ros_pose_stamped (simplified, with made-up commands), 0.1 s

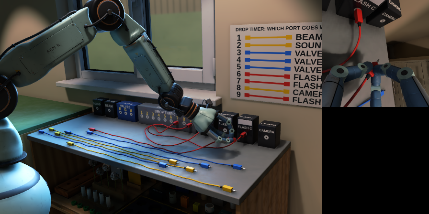R 570 -372 71, 45 -65 -61, -54 -74 39, 4, tips 0 -14 145, 3 2 141, -11 7 146. Base. Camera -403 -844 484, 76 60 -27, 61 -79 -6
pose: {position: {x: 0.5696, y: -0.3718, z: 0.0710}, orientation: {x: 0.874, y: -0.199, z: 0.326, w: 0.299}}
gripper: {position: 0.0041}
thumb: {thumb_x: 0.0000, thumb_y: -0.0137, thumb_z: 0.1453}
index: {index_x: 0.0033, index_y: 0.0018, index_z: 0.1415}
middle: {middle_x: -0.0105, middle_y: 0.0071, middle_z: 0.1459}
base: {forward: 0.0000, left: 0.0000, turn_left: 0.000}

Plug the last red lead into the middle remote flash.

pose: {position: {x: 0.5778, y: -0.3572, z: 0.0739}, orientation: {x: 0.885, y: -0.126, z: 0.355, w: 0.274}}
gripper: {position: 0.0000}
thumb: {thumb_x: 0.0000, thumb_y: -0.0016, thumb_z: 0.1392}
index: {index_x: 0.0013, index_y: 0.0012, index_z: 0.1405}
middle: {middle_x: 0.0025, middle_y: -0.0089, middle_z: 0.1349}
